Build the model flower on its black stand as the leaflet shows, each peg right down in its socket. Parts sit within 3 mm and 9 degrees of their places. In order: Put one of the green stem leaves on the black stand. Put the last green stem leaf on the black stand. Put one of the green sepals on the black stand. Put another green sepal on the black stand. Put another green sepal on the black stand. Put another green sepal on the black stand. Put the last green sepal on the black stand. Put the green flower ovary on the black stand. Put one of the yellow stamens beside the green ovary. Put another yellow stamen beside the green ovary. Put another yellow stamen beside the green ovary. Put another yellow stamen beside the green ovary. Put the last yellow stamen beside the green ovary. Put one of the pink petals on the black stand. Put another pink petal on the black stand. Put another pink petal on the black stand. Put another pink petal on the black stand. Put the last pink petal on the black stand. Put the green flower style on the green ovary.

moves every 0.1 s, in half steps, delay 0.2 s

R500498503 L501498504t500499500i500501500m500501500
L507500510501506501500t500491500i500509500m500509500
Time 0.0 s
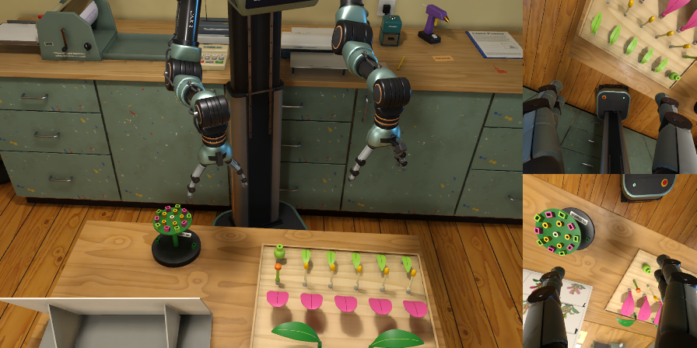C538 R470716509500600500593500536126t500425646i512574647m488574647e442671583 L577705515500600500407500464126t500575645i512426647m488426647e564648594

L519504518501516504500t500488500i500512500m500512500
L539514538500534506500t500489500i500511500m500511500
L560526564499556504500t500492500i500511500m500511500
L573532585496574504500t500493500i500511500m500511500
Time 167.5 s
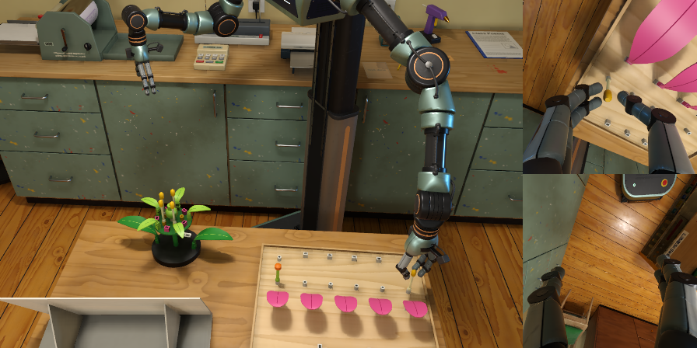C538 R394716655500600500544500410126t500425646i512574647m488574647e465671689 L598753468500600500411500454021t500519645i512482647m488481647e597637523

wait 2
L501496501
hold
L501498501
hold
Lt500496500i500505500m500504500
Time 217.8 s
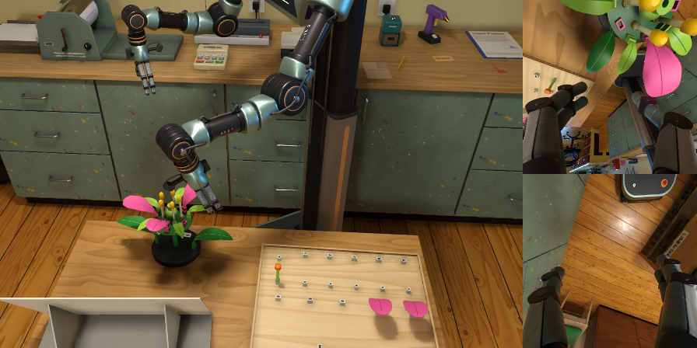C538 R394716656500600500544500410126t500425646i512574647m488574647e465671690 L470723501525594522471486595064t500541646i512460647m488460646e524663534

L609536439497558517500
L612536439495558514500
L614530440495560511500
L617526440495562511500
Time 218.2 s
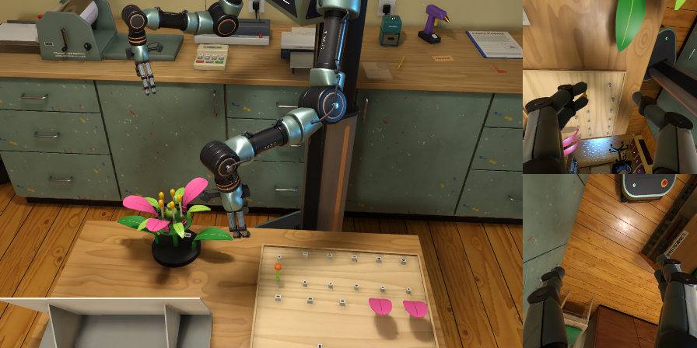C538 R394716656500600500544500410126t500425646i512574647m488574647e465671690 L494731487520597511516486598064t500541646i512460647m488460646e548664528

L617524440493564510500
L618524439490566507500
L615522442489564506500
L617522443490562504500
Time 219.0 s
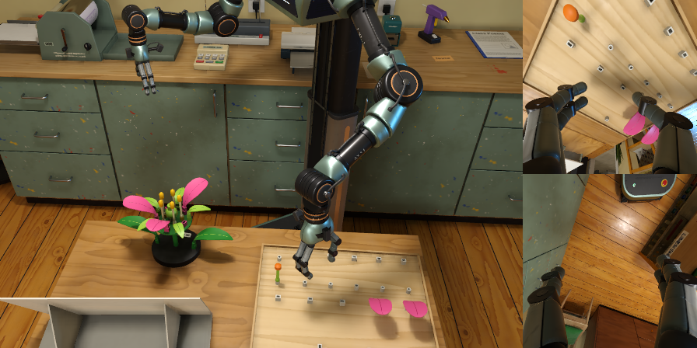C538 R394716656500600500544500410126t500425646i512574647m488574647e465671690 L539742462510599487585499552064t500541646i512460647m488460646e583647520

L611514455480558497500
L596510462480552497500
L572506472484538496500
L544502484487522496500
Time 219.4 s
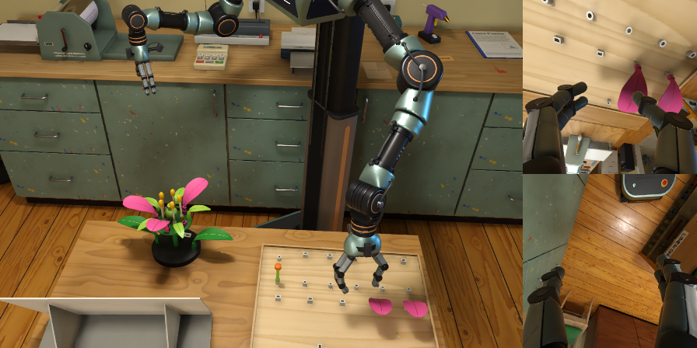C538 R394716656500600500544500410126t500425646i512574647m488574647e465671690 L563746451501596472599502511064t500541646i512460647m488460646e593637519

L521500495494510497500
hold
hold
hold
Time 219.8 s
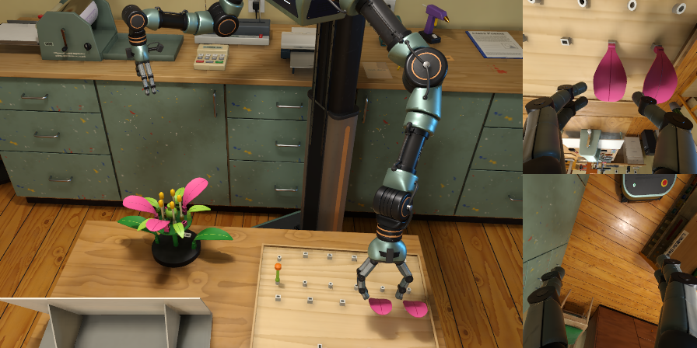C538 R394716656500600500544500410126t500425646i512574647m488574647e465671689 L574748447497593464600500492064t500541646i512460647m488460646e595636520

hold
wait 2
L499498504
L496498504
hold
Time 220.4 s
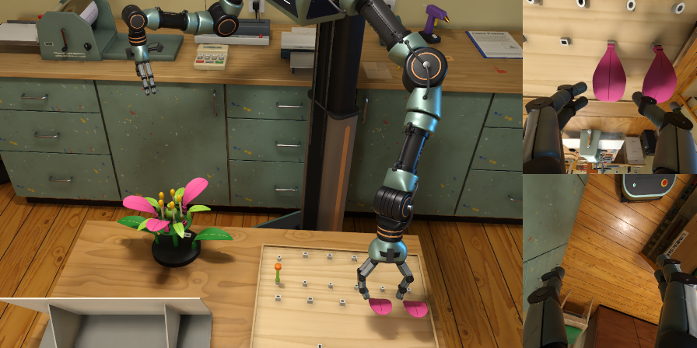C538 R394716656500600500544500410126t500425646i512574647m488574647e465671690 L574748447497593464600500492064t500541646i512460647m488460646e595636520

L500496503499500501500
hold
hold
L501504499
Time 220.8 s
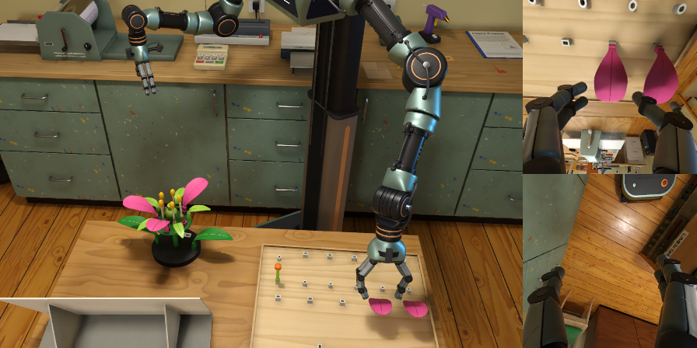C538 R394716656500600500544500410126t500425646i512574647m488574647e465671690 L573748447497593464600500492064t500541646i512460647m488460646e595636520

L501514496
L501520493
L500522492
L500518494
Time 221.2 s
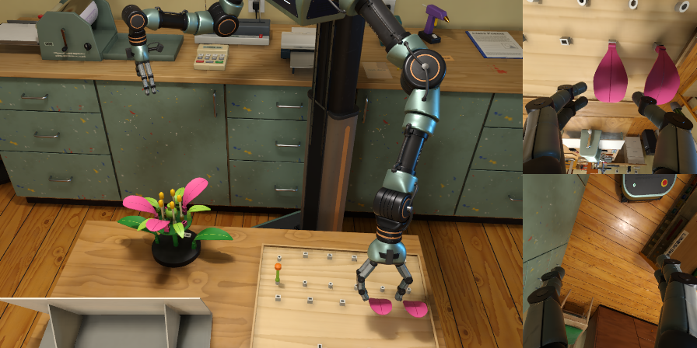C538 R394716656500600500544500410126t500425646i512574647m488574647e465671690 L574749446497593464600500492064t500541646i512460647m488460646e594639521

L499512499
L501506501
L501500501
hold
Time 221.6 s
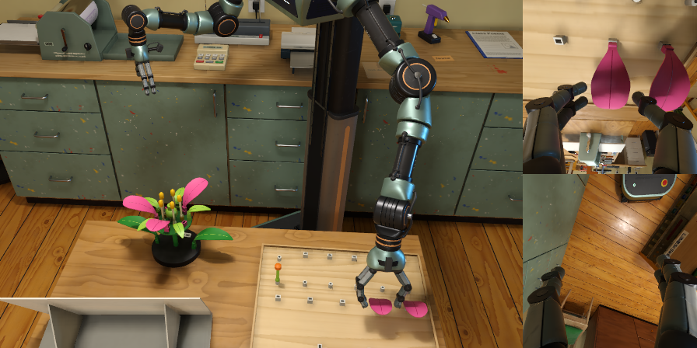C538 R394716655500600500544500410126t500425646i512574647m488574647e465671690 L573754445497593464600500492064t500541646i512460647m488460646e589645522

hold
Lt500499500i500501500m500501500
Lt500495500i500505500m500505500
hold
Lt500495500i500505500m500505500
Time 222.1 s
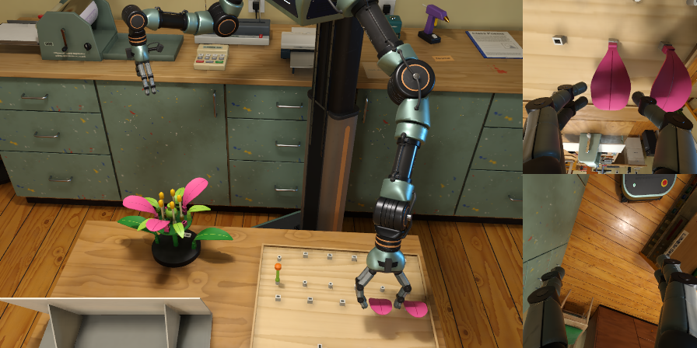C538 R394716656500600500544500410126t500425646i512574647m488574647e465671690 L573754445497593464600500492062t500540646i512461647m488461646e589645522

Lt500495500i500505500m500505500
Lt500495500i500505500m500505500
Lt500497499i500502500m500501500
Lt500495498i500504499m500502499
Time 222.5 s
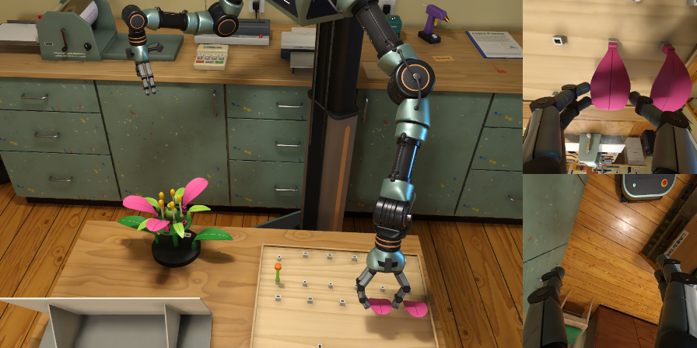C538 R394716656500600500544500410126t500425646i512574647m488574647e465671690 L573754445497593464600500492052t500535646i512465647m488467647e589645522

hold
Lt500494499i500506499m500504499
Lm500504500
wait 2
L501480501
L500464503
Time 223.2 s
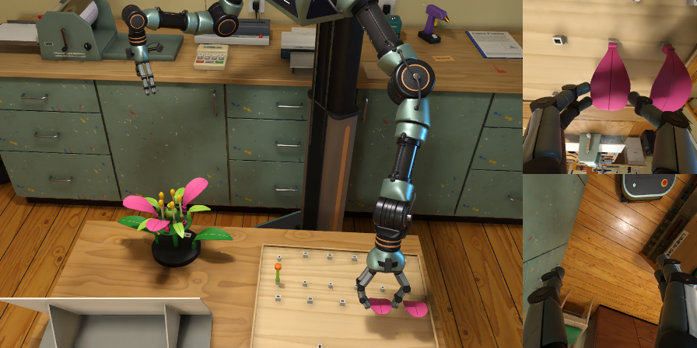C538 R394716656500600500544500410126t500425646i512574647m488574647e465671690 L573754445497593464600500492051t500534645i512466646m488467646e589645522

L490462507503498500500
L472472515506494500500
L440478525510488498500
L411478534513480498500
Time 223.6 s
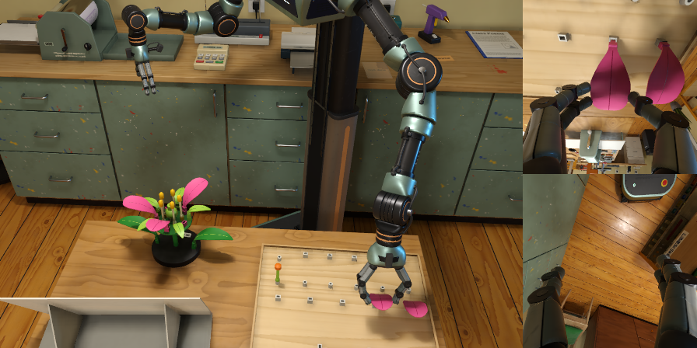C538 R394716656500600500544500410126t500425646i512574647m488574647e465671690 L573749445497593465600500492051t500534645i512466646m488467646e593639521

L390474538510472496500
L387468541507468493500
L382466547506468491500
L383466551504470493500
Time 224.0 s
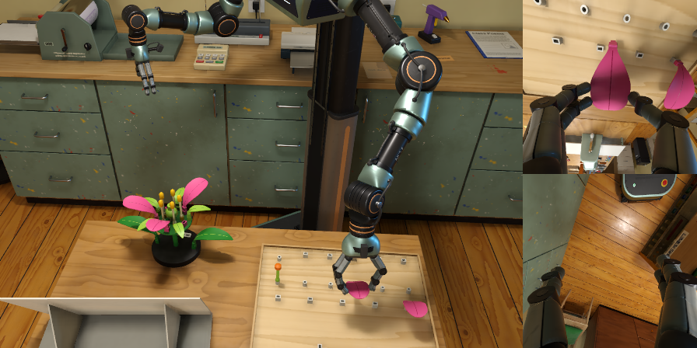C538 R394716655500600500544500410126t500425646i512574647m488574647e465671689 L556745451503596472600498505051t500534645i512466646m488467647e591639519

L385468555503472494500
L383468557501472496500
L385470555499470496500
L383472554497466497500
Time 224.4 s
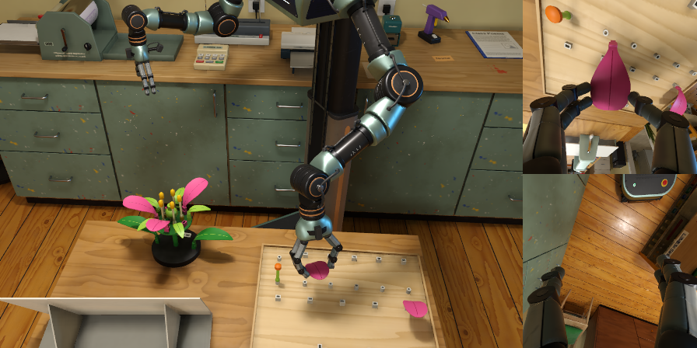C538 R394716656500600500544500410126t500425646i512574647m488574647e465671690 L531738461514596476596493527051t500534645i512466646m488467647e580650521

L379470555496464499500
L383468554494466497500
L385468555493468496500
L389466557491468497500
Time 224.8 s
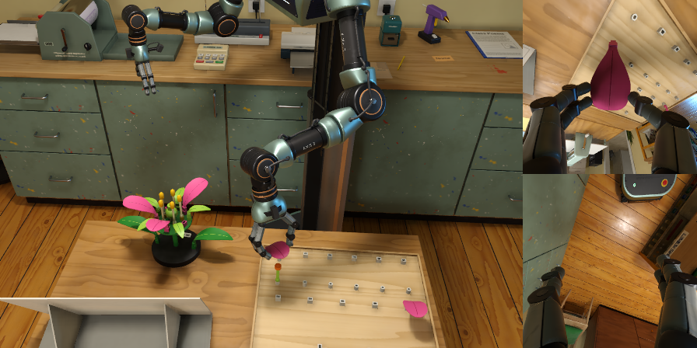C538 R394716656500600500544500410126t500425646i512574647m488574647e465671690 L507732472521595479587492549051t500534645i512466646m488467647e559664529

L389466560489468497500
L389464560489466497500
L388462561489466497500
L393460558486468497500
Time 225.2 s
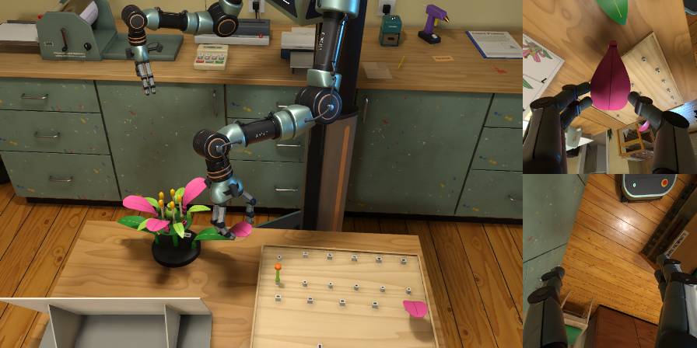C538 R394716656500600500544500410126t500425646i512574647m488574647e465671690 L483725483528594479572494569051t500534645i512466646m488467647e534668538

L409470554486474497500
L431484542490480499500
L462502525494488500500
L489514509
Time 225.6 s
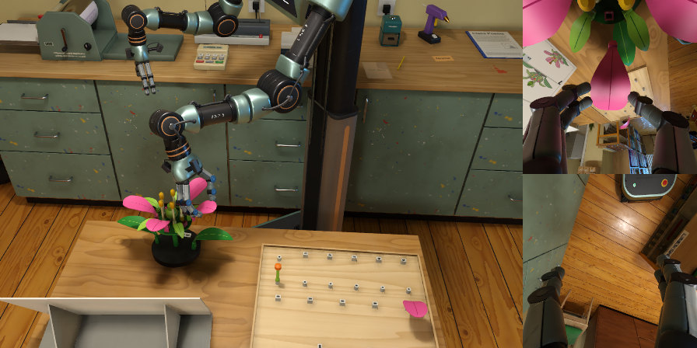C538 R394716656500600500544500410126t500425646i512574647m488574647e465671690 L460718495535591478554500584051t500534645i512466646m488467647e510663547

L501514501
hold
hold
hold
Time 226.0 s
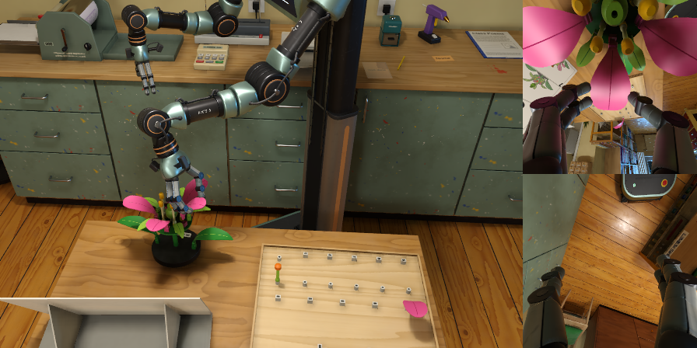C538 R394716656500600500544500410126t500425646i512574647m488574647e465671690 L455720498537590477550502587051t500534645i512466646m488467647e504660549

hold
hold
L504498499
L506498497
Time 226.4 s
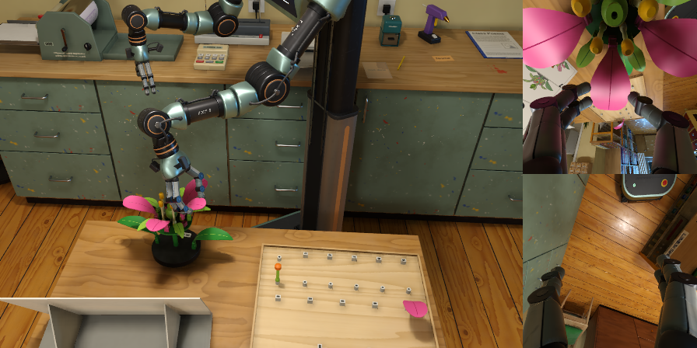C538 R394716656500600500544500410126t500425646i512574647m488574647e465671690 L455720498537590477550502587051t500534645i512466646m488467647e504660549

hold
hold
hold
hold
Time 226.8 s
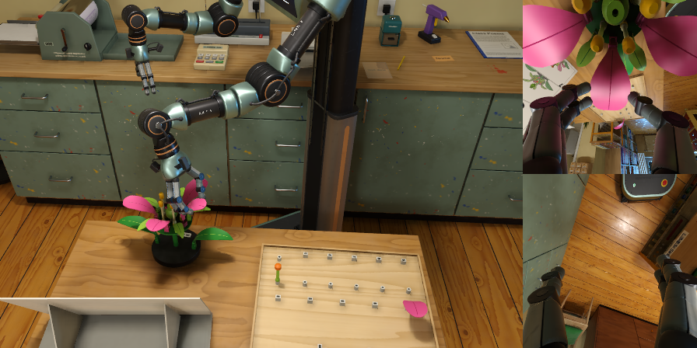C538 R394716656500600500544500410126t500425646i512574647m488574647e465671690 L455720498537590477550502587051t500534645i512466646m488467647e504660548

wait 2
L503500500499500499500
L503504500497498497500
L501508501497498497500
L501508501
L501506501
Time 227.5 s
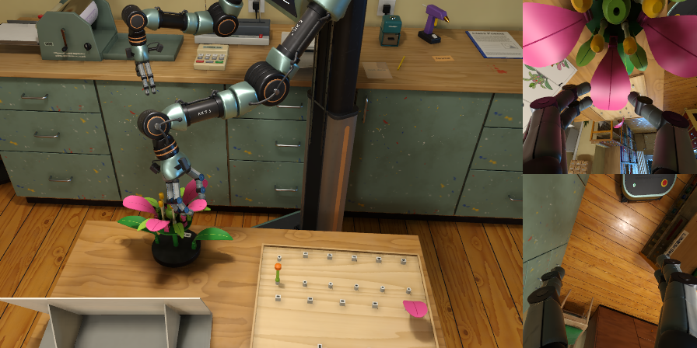C538 R394716656500600500544500410126t500425646i512574647m488574647e465671690 L455721498538589476549502587051t500534645i512466646m488467647e504659548

L503506500500500500500
L503508500
L501510501
L501508501
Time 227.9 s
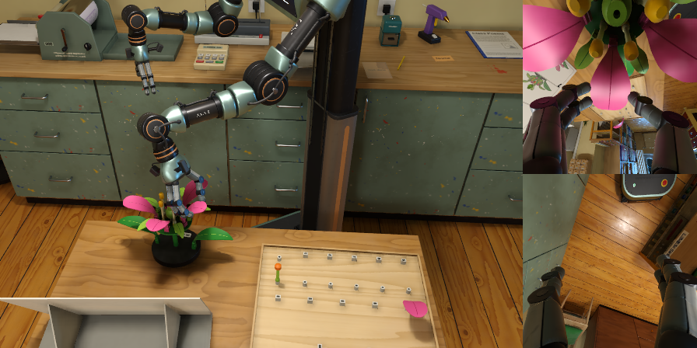C538 R394716656500600500544500410126t500425646i512574647m488574647e465671690 L455723498539589476549502587051t500534645i512466646m488467647e503659548

L503508503
L503506500
hold
L503496503
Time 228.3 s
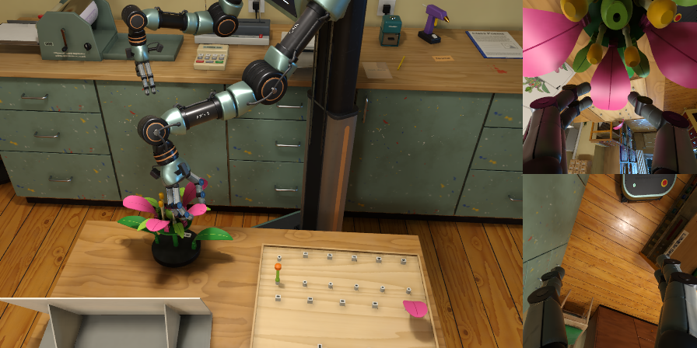C538 R394716656500600500544500410126t500425646i512574647m488574647e465671690 L455725498539589476549502587051t500534645i512466646m488467647e502658548

L503496503
hold
hold
L503498500
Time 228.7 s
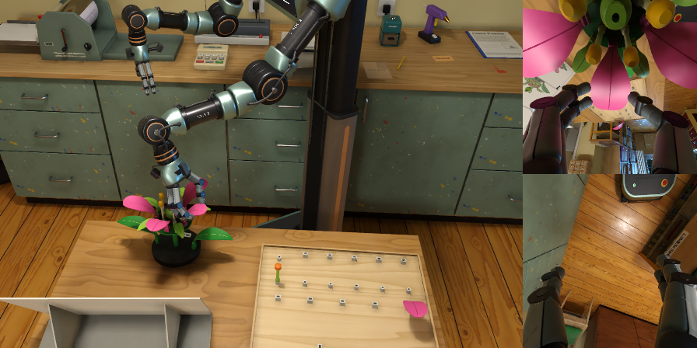C538 R394716656500600500544500410126t500425646i512574647m488574647e465671690 L455725498539589476549502587051t500534645i512466646m488467647e502658548

hold
Lt500496500i500504500
Lt500499500i500501500m500501500
Lt500501500i500499500m500499500
Lt500502500i500498500m500497500
Lt500503500i500496500m500496500
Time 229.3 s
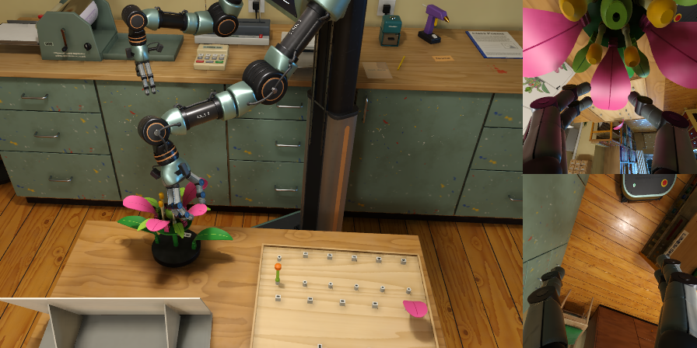C538 R394716656500600500544500410126t500425646i512574647m488574647e465671690 L455725498539589476549502587052t500535645i512465647m488467647e502658548

Lt500504500i500495500m500494500
Lt500504500i500496500
Lt500503500
hold
hold
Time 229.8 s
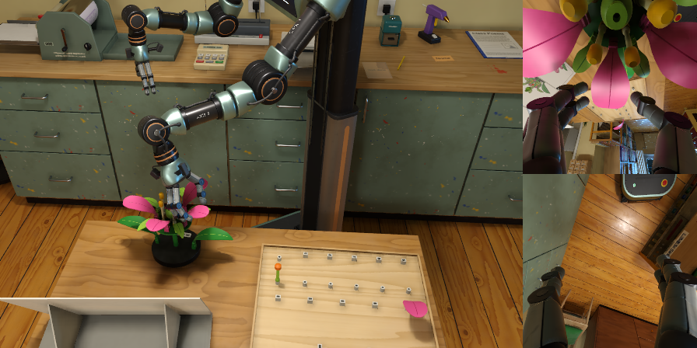C538 R394716656500600500544500410126t500425646i512574647m488574647e465671690 L455725498539589476549502587063t500540645i512460647m488461647e502658548

L501496501
L497486503
L497474503
L511472491503504500500
L535480475506506500500
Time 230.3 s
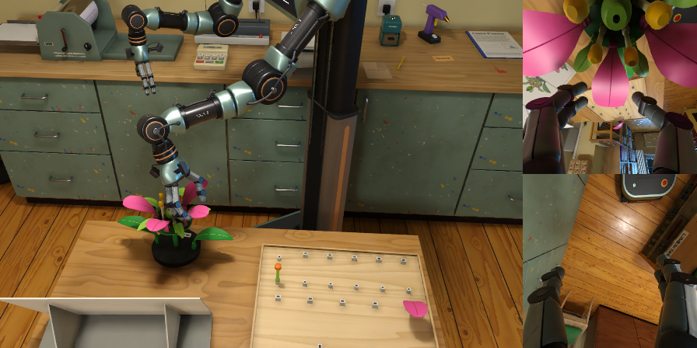C538 R394716656500600500544500410126t500425646i512574647m488574647e465671690 L454723498538589476549502587063t500541645i512460647m488460647e502658548

L566492452509512503500
L592500436511518503500
L612510431511522503500
L616518435510526504500
